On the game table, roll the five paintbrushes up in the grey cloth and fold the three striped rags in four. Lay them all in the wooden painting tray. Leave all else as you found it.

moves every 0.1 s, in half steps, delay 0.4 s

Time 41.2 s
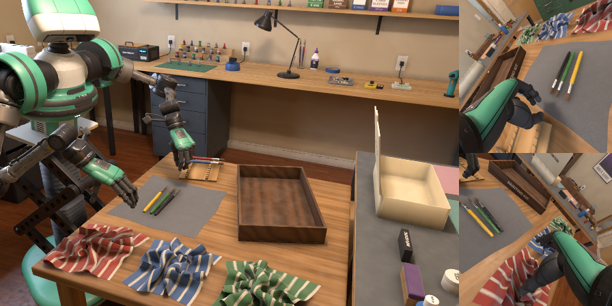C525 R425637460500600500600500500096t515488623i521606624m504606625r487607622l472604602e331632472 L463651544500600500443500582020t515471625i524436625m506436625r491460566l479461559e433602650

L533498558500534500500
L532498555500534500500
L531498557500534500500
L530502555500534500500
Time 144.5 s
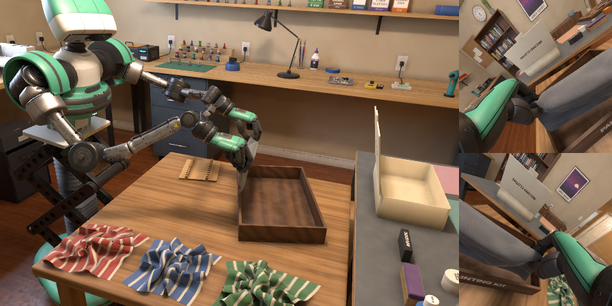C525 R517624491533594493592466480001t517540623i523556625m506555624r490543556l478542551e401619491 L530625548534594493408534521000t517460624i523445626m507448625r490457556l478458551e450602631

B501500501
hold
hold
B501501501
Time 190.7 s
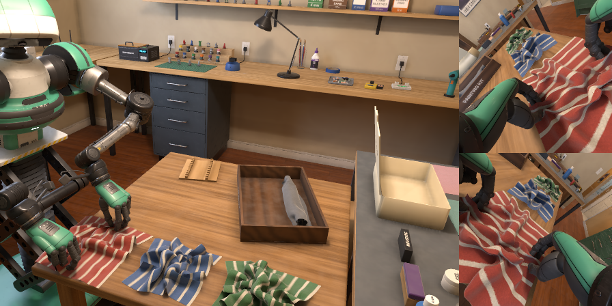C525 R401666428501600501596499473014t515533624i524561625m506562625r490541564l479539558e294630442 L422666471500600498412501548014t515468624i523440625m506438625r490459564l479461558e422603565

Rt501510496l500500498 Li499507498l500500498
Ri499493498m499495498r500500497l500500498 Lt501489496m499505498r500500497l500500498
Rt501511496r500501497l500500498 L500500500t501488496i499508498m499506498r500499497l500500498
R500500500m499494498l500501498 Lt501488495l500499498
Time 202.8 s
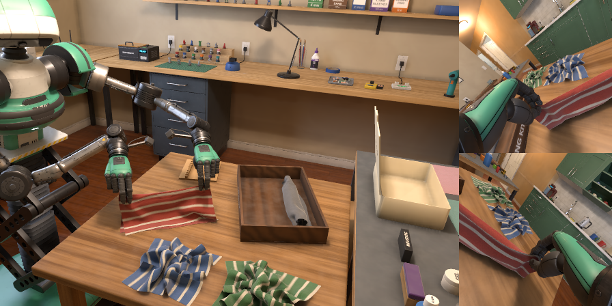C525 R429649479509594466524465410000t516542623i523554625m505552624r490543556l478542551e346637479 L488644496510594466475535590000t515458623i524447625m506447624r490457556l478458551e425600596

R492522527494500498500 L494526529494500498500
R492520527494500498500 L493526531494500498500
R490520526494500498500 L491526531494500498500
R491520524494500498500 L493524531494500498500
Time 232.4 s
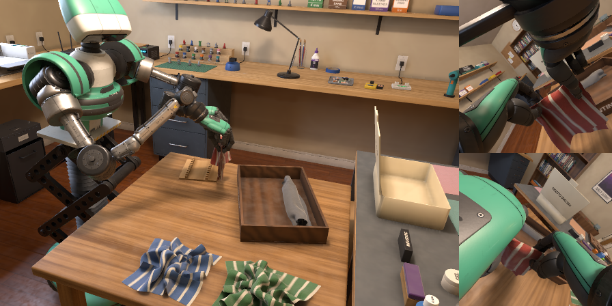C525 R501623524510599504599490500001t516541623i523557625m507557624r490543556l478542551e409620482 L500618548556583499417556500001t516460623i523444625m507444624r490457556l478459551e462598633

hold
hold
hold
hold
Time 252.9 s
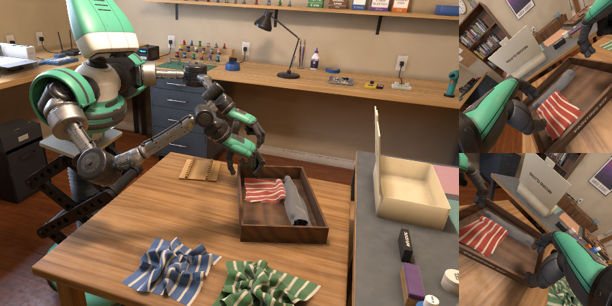C525 R518622483510599509599490499052t515513624i524580625m506580625r490540566l479539560e416616469 L526622534521597488407524528052t515486624i524420625m506420625r490460566l479461560e471584630

R500496500e493484504 L499498498e493486496
Re495490503 L500496500e496490499
hold
hold
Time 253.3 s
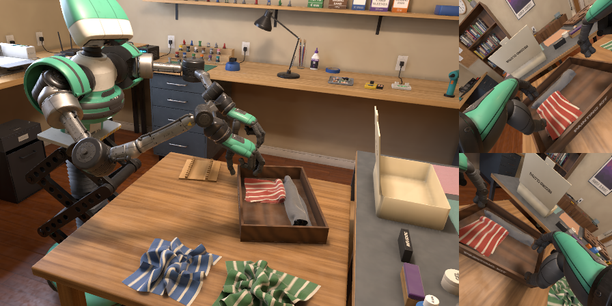C525 R518622483510599509599490499052t515513624i524580625m506580625r490540566l479539560e412610471 L526622534521597488407524528052t515486624i524420625m506420625r490460566l479461560e468578629

hold
hold
hold
B499497499
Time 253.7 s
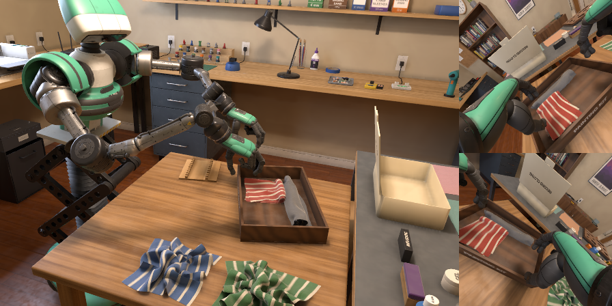C525 R518622483510599509600490499052t515513624i524580625m506580625r490540566l479539560e411607472 L526622534521597488407524528052t515486624i524420625m506420625r490460566l479461560e467576628

B496491496
B492484493
B488476490
B484469487
B481463484
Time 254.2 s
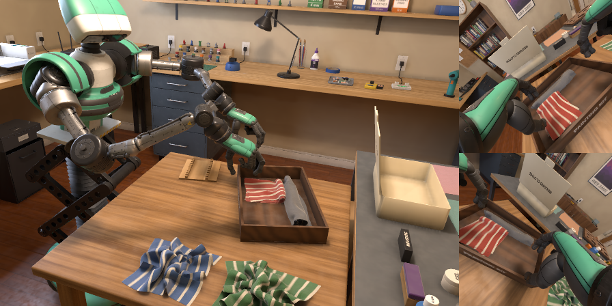C525 R518622483510599509600490499052t515513624i524580625m506580625r490540566l479539560e411607472 L526622533521597488407524528052t515486624i524420625m506420625r490460566l479461560e467576628

B479459482
B477456481
B476453480
B475452479
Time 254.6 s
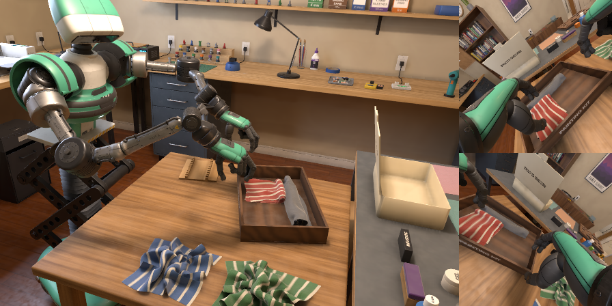C525 R509622471510599508599490496052t515513624i524580625m506580625r490540566l479539560e402607463 L518622521521597487408524530052t515486624i524420625m506420625r490460566l479461560e461576617

L498498499 B475451479
B475452480
R499498502 B477455481
B479459482
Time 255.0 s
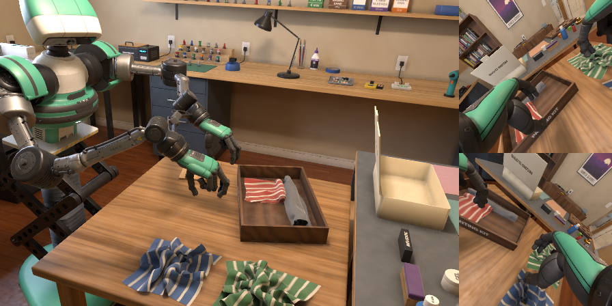C525 R489622448511599508599490490052t515513624i524580625m506580625r490540566l479539560e382607446 L501622498520597486410524535052t515486624i524420625m506420625r490460566l479461560e450576597

B481463484
B484468486
B488475489
B491482492
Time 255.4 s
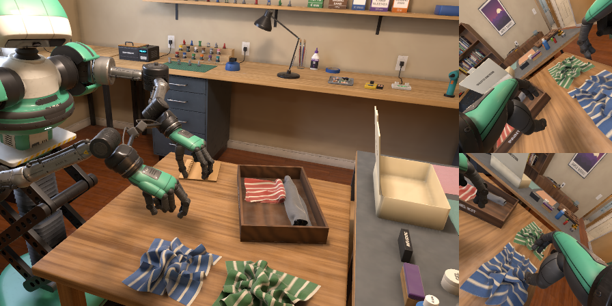C525 R466622424511599507598490485052t515513624i524580625m506580625r490540566l479539560e359607428 L480622473520597485412524541052t515486624i524420625m506420625r490460566l479461560e436576575

B495490496
hold
hold
hold
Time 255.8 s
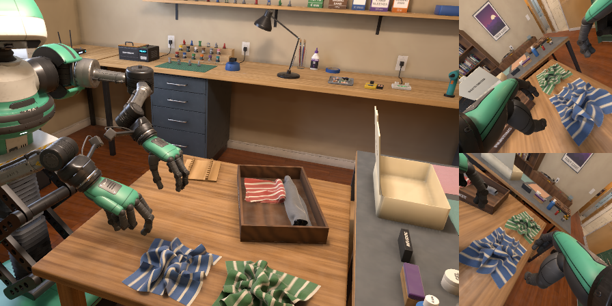C525 R449622408512599507598490480052t515513624i524580625m506580625r490540566l479539560e343607417 L466622456519597484414524544052t515486624i524420625m506420625r490460566l479461560e426576561

hold
hold
hold
hold
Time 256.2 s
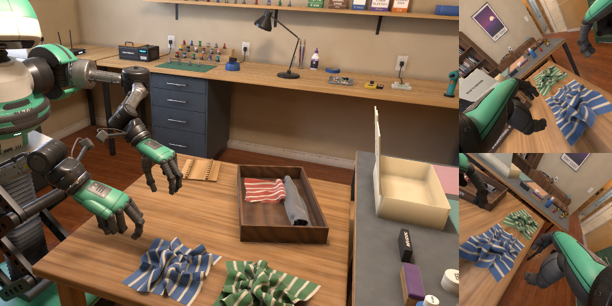C525 R447622406512599507597490480052t515513624i524580625m506580625r490540566l479539560e340607415 L464622454519597484414524545052t515486624i524420625m506420625r490460566l479461560e424576558

hold
R499508504499500502500 L498508501501502502500
R496518507499498502500 L493518502503504503500
R493526510499498504500 L491526504507506506500
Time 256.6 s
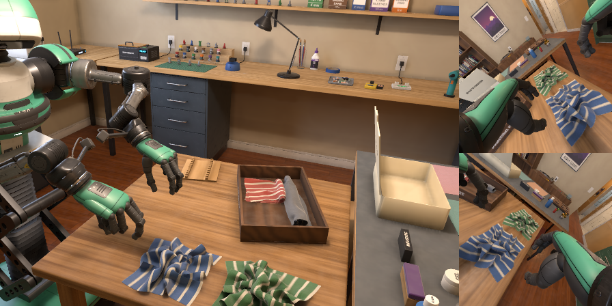C525 R447622406512599507597490480052t515513624i524580625m506580625r490540566l479539560e340607415 L464622454519597484414524545052t515486624i524420625m506420625r490460566l479461560e424576558

R492530512496496505500 L490532505507508506500
R491538516496496505500 L488536505508510507500
R491542518496496505500 L488542507510512509500
R488548519496496507500 L484548506509512511500
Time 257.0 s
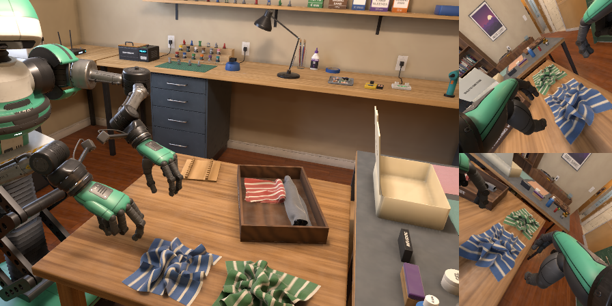C525 R447624407511599506598491480052t515513624i524580625m506580625r490540566l479539560e339608415 L463624454517597485414522546052t515486624i524420625m506420625r490460566l479461560e424577558

R488552519496496507500 L483552508511512512500e499512498
R488554521498494508500 L481554507512514510500e498510493
R488554521497494510500 L483554508512514510500
R488552519498496508500 L484552506509512511500
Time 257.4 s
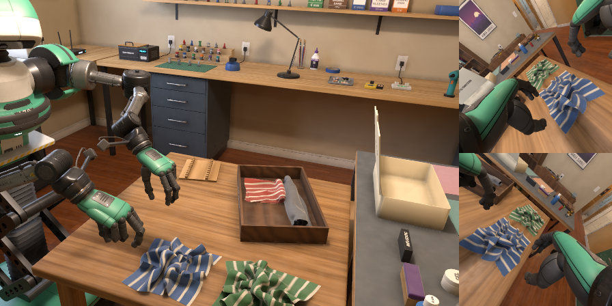C525 R445632410507600504598494483052t515513624i524580625m506580625r490540566l479539560e338611416 L460632455511599490417515554052t515486624i524420625m506420625r490460566l479461560e424579558

R491550518498496508500 L486550506508510509500
R492546514498496506500 L488546505507508506500
R493544510498496506500 L491544504505504506500
R494542507501496504500 L493540502505504506500
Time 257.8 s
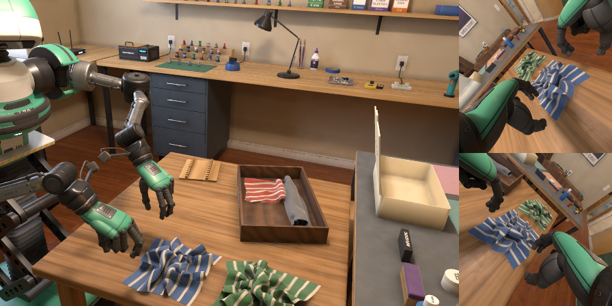C525 R442643414501600502599500487052t515513624i524580625m506580625r490540566l479539560e336614418 L456643457503600497422504562052t515486624i524420625m506420625r490460566l479461560e423582557

R496538507501496504500 L495538503
R496534505 L495534503502502501500
R497530503499498502500 L495530503502502501500e498508493
R498524501 L498524501e498504493
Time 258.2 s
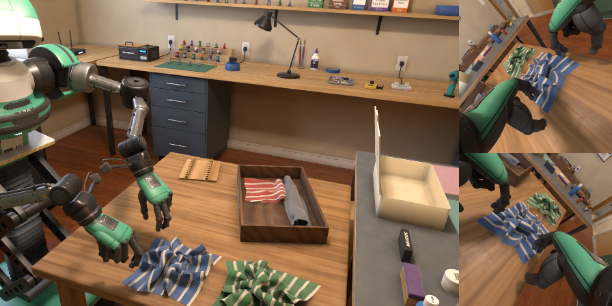C525 R440652416496600500599504489052t515513624i524580625m506580625r490540566l479539560e335617419 L454652458498600502425497566052t515486624i524420625m506420625r490460566l479461560e422587556

R498522501 L498522499
R499518502 L500520500
R499516502 L500516500
R500512500 L500512500
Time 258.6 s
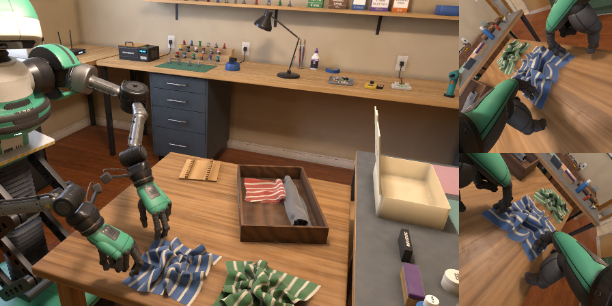C525 R439660417494600501599506491052t515513624i524580625m506580625r490540566l479539560e335619421 L453661459495600504427494568052t515486624i524420625m506420625r490460566l479461560e421590554

R500510500 L500508500
hold
hold
R493506502 L496506507
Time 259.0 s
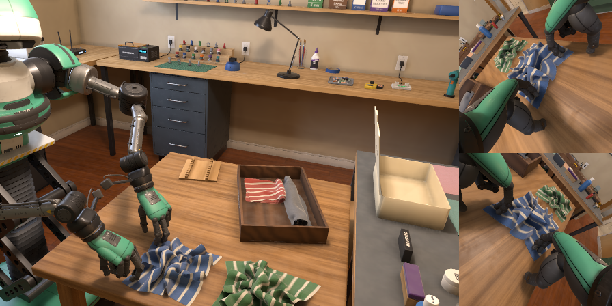C525 R439665418493600500599507492052t515513624i524580625m506580625r490540566l479539560e334620422 L453666459495600505427493568052t515486624i524420625m506420625r490460566l479461560e420591553

R488506505i500501501m500501501 L491506516501502502500
R481504509501498502500i500501501 L488506528501504502500m500499501
R476506510501496502500 L486506533501506502500
R472506511i500499500 L486506535501506502500i500501501
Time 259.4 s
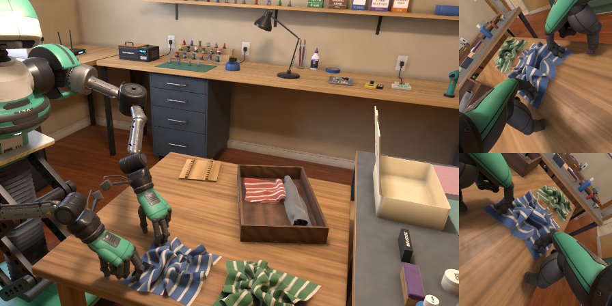C525 R439665418494600500599506492052t515513624i524579625m506580625r490540566l479539560e334620422 L453666458496600504427494568051t515486624i523420625m506420625r490460566l479461560e420592553

R472506511499496504500 L486506535501506502500
R472506511501496504500m501499500 L483506537501506502500
R474506511501496502500i500498499 L483506537501506502500
R473506513501496502500 L483508537503506503500i500501499m501501500
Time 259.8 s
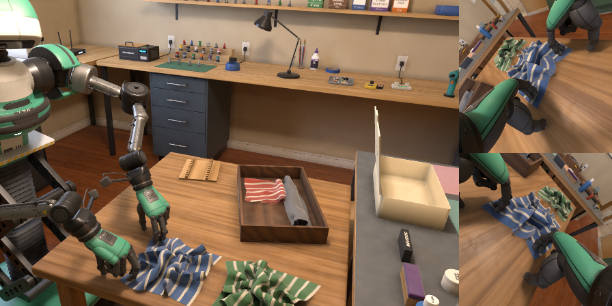C525 R437665419494600501600506493054t515513624i524582626m506581625r490540566l479539560e331621421 L451666462496600504428494570052t515487624i524419625m506419625r490460566l479461560e421592559

R471506512501496502500i500498500m500499500 L485508537504506501500e503492532
R469506514501496502500 L485508537502506501500m500502500e503490532
R466506515499494502500i500500501 L484506535501506502500
R464506515 L482506534503506503500
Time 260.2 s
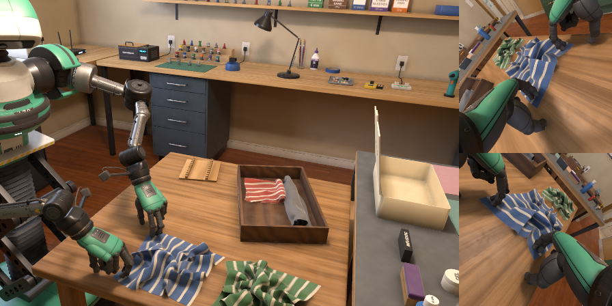C525 R432665421494600500600506495053t515513624i524581626m507581625r490540566l479539560e326622420 L448666469496600504432495573053t515487624i524419626m506418626r490460566l479461560e422591567

R464506515501496504500 L482506534503506503500
R464506515501496504500 L481506536501506502500
R464506517501494504500 L480506534
R464506517 L478506533501504502500
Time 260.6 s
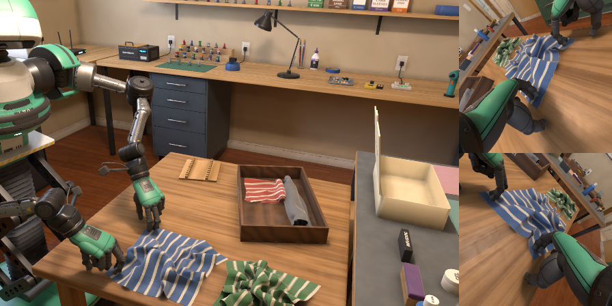C525 R425665424495600500600505499052t515513624i524580625m507580625r490540566l479539560e320623418 L444666476497600504435495576052t515487624i524420625m507419625r490460566l479461560e423590574

R464506517501496502500i500498499 L478506533504506501500
R466506517501496502500 L478506533504506501500
R466506517499496502500m499500501e472490490 L476506533501506502500
R466506517499496504500i500499500 L476506531
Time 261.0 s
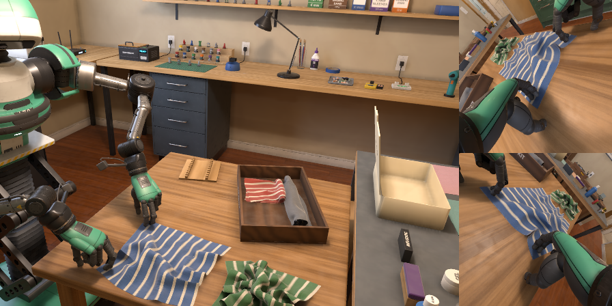C525 R418665427494600500600506502053t515513624i524581626m507580625r490540566l479539560e314622417 L441666483496600504438495579052t515487624i524420625m507420625r490460566l479461560e422589581

R464506517501496504500 L476506531501504502500m500500501
R463506518501496502500 L476506531504504501500i500500501
R465506519501496502500i500501500 L475506530504506501500
R466506517501496502500 L475506530501506502500
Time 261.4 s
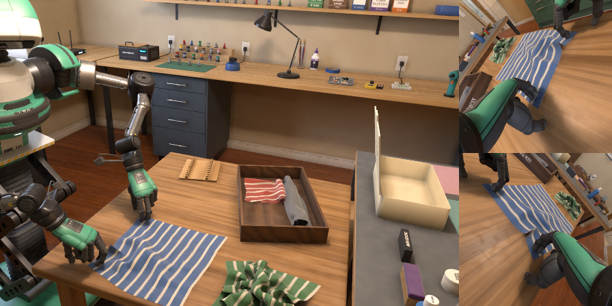C525 R412665431495600500600505504052t515513624i523580625m506580625r490540566l479539560e307621415 L436666489497600505442494581052t515487624i524420625m506420625r490460566l479461560e421589587

R466506517501496502500m501500500 L474508532501504502500i500501500
R466506517501496504500 L476508531501504502500e493492523
R468506518 L477508529503504503500
R473506513501498502500 L481506524503504503500i500502499
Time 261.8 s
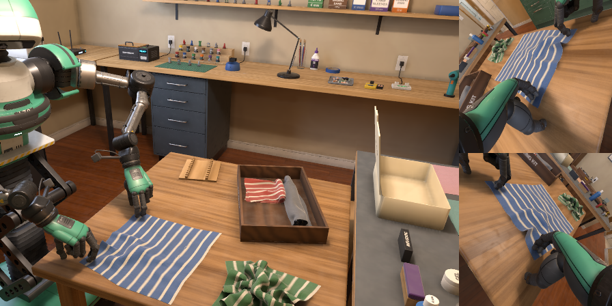C525 R405665434495600499600506507052t515513624i523579625m506580625r490540566l479539560e302620413 L432666494497600505444494583053t515487624i524419626m506419625r490460566l479461560e419588593

R478506510501498502500i500500501 L484506518m499501500
L490506512
R493504504 L496506507i500499500
R498506501i501499500m500500501 Lm500501501
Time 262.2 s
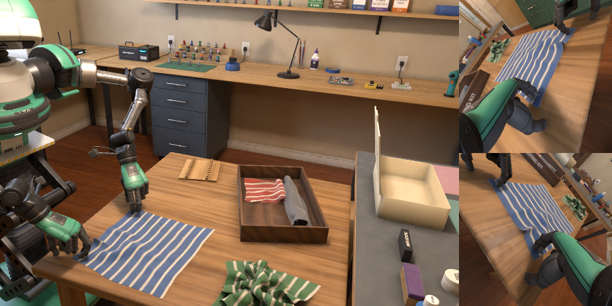C525 R399665438494600499599506510052t515513624i523580625m506580625r490540566l479539560e296618412 L427666500497600504447495585053t515487624i524419626m506419625r490460566l479461560e417587599

Ri501498500
R498504499
R498496499 L501496502m501501501
R502486499 L502486501
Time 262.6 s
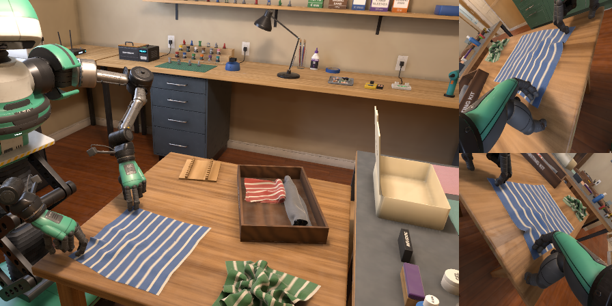C525 R396665439494600499599506510053t515513624i523581626m506580625r490540566l479539560e294617412 L425666502497600505448494585051t515487624i524421625m506420625r490460566l479461560e417587601

R512472493500504500500 L512472493500494500500
R524464488498510499500i500501500 L521466485498488499500m500499499
R540472485499518498500m500500499 L534472475499480498500
R552484480499524498500 L546482465499472498500
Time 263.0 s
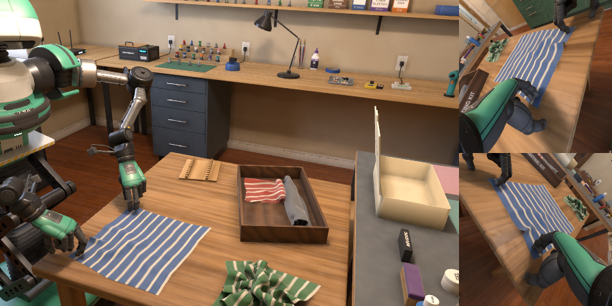C525 R396665439494600500599506510052t515513624i524580626m506580626r490540566l479539560e294616412 L425666502497600505448494585052t515487624i524420625m506420625r490460566l479461560e417586601

R557490477499526496500 L550488463499468498500
R559488477499526496500 L550490463497468497500
R557488477499526496500 L548490464497468495500e513502454
R557490477499526496500 L548490464497468495500
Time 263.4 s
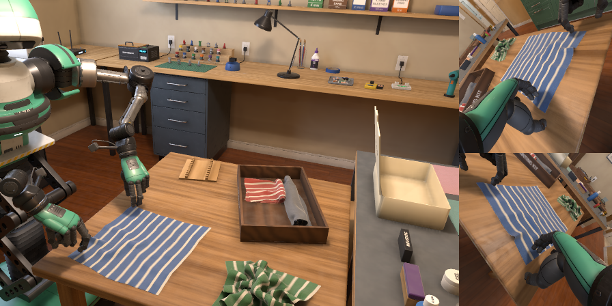C525 R399660437494600499600506506052t515513624i524580626m506580626r490540566l479539560e299618412 L428660500496600504443494582052t515487624i524420625m507420626r490460566l479461560e418585599

R557494477499526496500 L550492463497468497500
R557498477499524496500 L550498465497470497500
R552506478499520496500 L546506470497476497500
R545516482499514498500 L542516477499482498500
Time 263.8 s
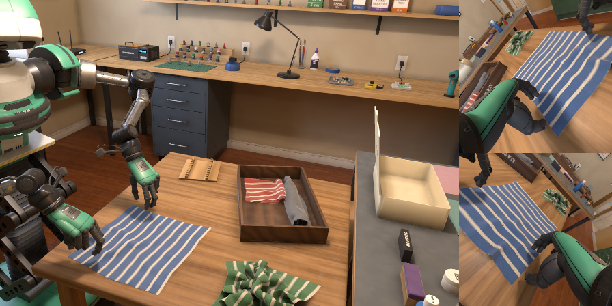C525 R413657432497600500599503484053t515513624i524580626m506580625r490540566l479539560e309622416 L440658492498600502424497565052t515487624i524420625m506420625r490460566l479461560e421587590

R536520485499510498500 L537520482501488498500
R529518486499508498500 L529518486501492498500e502504471
R522514490 L522514490499494498500
R515510492498504499500 L515510492499496498500
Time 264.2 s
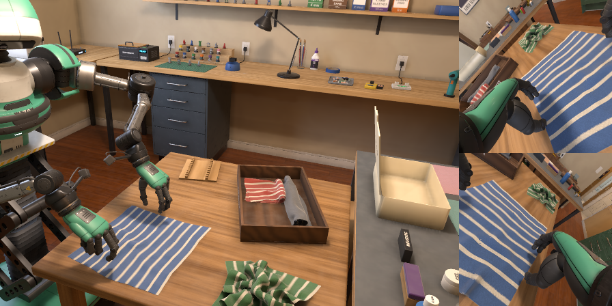C525 R424656428499600501595501469053t515513624i524580626m506580625r490540566l479539560e319625420 L449657485499600500413499549052t515487624i524420625m506420625r490460566l479461560e422589580

R507506496 L507506496
hold
R500500500
hold
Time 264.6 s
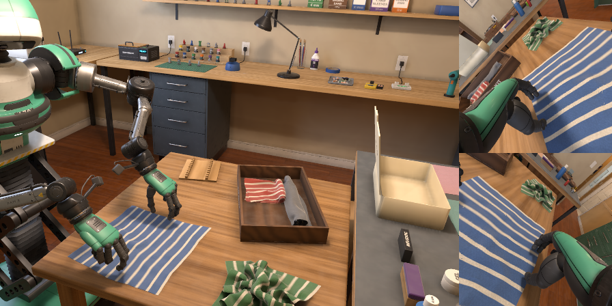C525 R431661424500600500593500462053t515513624i524580626m506580625r490540566l479539560e325625423 L457661481500600500409500542052t515487624i524420625m506420625r490460566l479461560e423590574

R500500500
R500506500 L501506502
R501514502 L501512502
R501516502 L501516502
R502514501 L500516500
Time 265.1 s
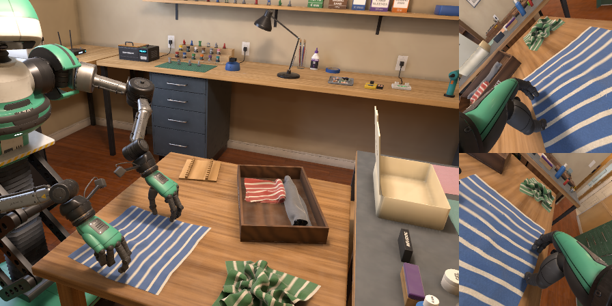C525 R433661424500600500592499461053t515513624i524580626m506580625r490540566l479539560e326626423 L458662481501600500409501541052t515487624i524420625m506420625r490460566l479461560e423591573

R500514500 L500514500
R498512499 L500512500
R498508499 L499508502
R500506500 L499506502
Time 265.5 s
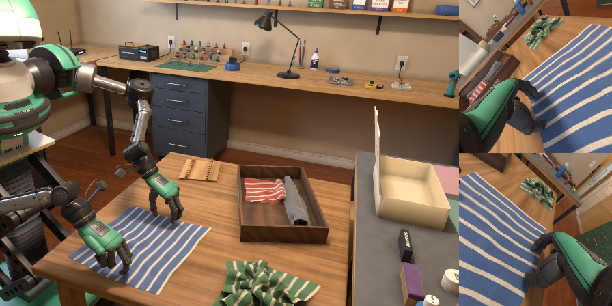C525 R433664424501600500592499461053t515513624i524580626m506580625r490540566l479539560e326626424 L458664481501600500409501541052t515487624i524420625m506420625r490460566l479461560e422592573

hold
Rt500501501i499500500
hold
hold
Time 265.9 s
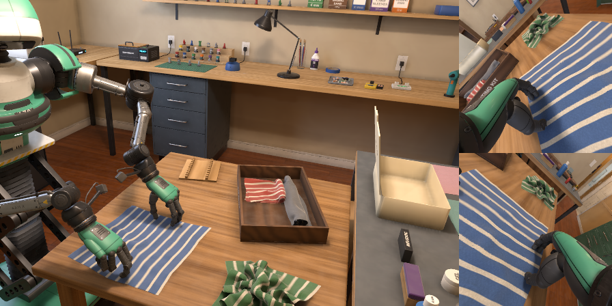C525 R433666424501600500592499461053t515513624i524580626m506580625r490540566l479539560e326627424 L458666481501600499409501541052t515487624i524420625m506420625r490460566l479461560e422593572

Rt500506500i500494499m500495500 Lt500494500i500505500m500505500
Rt500511500i500488500m500489501 Lt500489500i500511500m500511500
Rt500512500i500488500m500488500 Lt500488500i500512500m500512500
Rt501512500i500490500m500489500 Lt500489500i500511500m500511500
Rt501505500m500494500 Lt500495500i500504500m500505500
Rt501505500 Lt501496500i500503500m500504500
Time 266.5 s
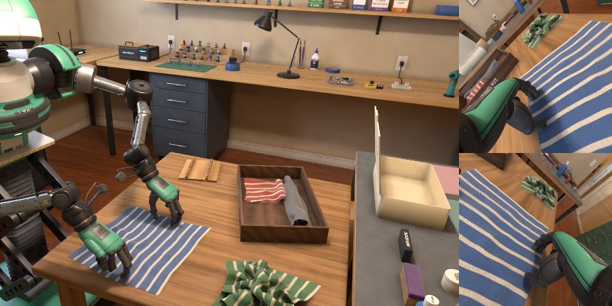C525 R433666424500600500592499461051t515513625i523579625m506579625r490540566l479539560e326627425 L458666481501600499409501541051t515486624i524421625m506420625r490460566l479461560e422593572

Rt501503499 Lt501498500i500499500m499500500
Rt501508498i500497499m500497499r500500499l500500499 Lt501495499i500502500m500502500r500500499l500500499
Rt501511497i500495499m500495498r500500497l501500497 Lt501490498i499505499m500504499r500500497l500500497
Rt501509498 Ll501500497
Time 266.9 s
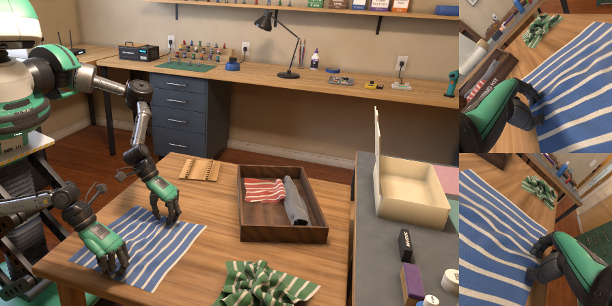C525 R433666424500600500592500461028t514523625i523565625m506566625r490540566l479539560e326627424 L458666481501600500409501541027t514476625i524434625m506434625r490460566l479461560e422593572

Rr500500497l501501497 Lt501493498m500504499r500500497
Rr500500497l501501497 L500504500i500502500r500500497l501499498
Lt500499500l501500498
Rt500499501m500500501r500500497l500500498 Lt500501501r500500497l500500498
